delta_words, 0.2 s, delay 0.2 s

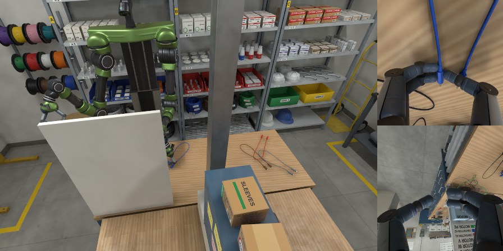R -819 751 969, 24 87 -44, 88 0 47, 22, tips 0 -20 130, 12 19 130, -12 18 131. L -182 1113 959, -6 99 -10, 87 1 -50, 8, tips 0 13 128, 12 -11 130, -12 -11 132. Base. Camera 1113, -2 63 78, 100 3 0

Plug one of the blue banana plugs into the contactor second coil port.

R near 1 tipaway 0t500500500i500500500m500500500 L left 1 down 6 away 2 tipaway 0 close 8t500491495i500507497m500509494 B500500500
